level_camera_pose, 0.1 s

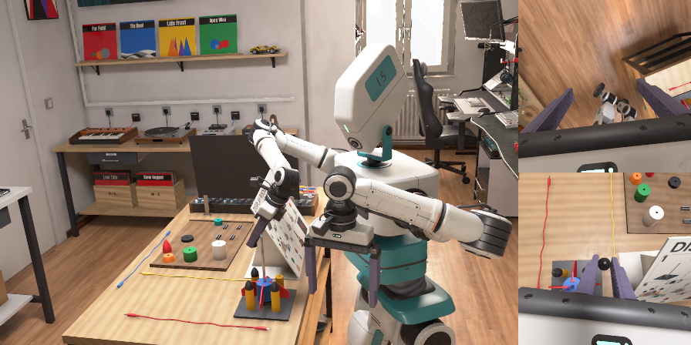R -68 708 1475, -46 86 19, 38 -1 93, 24. L 142 607 971, 0 100 0, -88 0 48, 128. Base. Camera 890, -2 31 95, 100 7 0
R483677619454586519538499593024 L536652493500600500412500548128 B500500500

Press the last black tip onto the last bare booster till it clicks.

R492683611453587515529500596000
